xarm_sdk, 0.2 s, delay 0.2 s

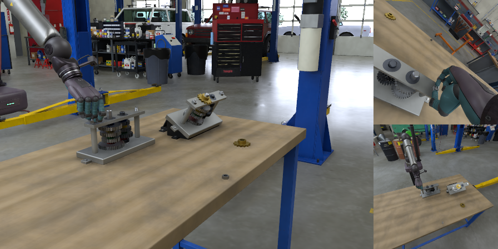R 634 60 974, -1 1 -100, 100 -5 -1, 4, tips 18 33 106, 18 61 108, 7 43 64, -10 42 57, -22 40 52. Base. Camera 1447 -638 1256, -54 80 -27, 83 56 0
arm.set_servo_cartesian([633.7, 59.9, 974.3, -179.6, -0.3, 87.4])
arm.set_gripper_position(38)
arm.move_thumb(17.8, 32.9, 105.5)
arm.move_index(18.1, 60.9, 108.1)
arm.move_middle(6.5, 43.5, 64.3)
arm.move_ring(-9.8, 41.6, 56.9)
arm.move_little(-21.5, 40.2, 52.2)
base.move(0.0, 0.0, 0.0)

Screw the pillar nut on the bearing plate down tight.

arm.set_servo_cartesian([632.5, 60.8, 972.5, -179.9, 0.2, 43.3])
arm.set_gripper_position(0)
arm.move_thumb(18.0, 40.2, 102.6)
arm.move_index(19.5, 51.4, 103.8)
arm.move_middle(6.5, 43.9, 63.4)
arm.move_ring(-9.9, 42.2, 56.4)
arm.move_little(-21.1, 40.2, 52.2)
base.move(0.0, 0.1, 0.0)
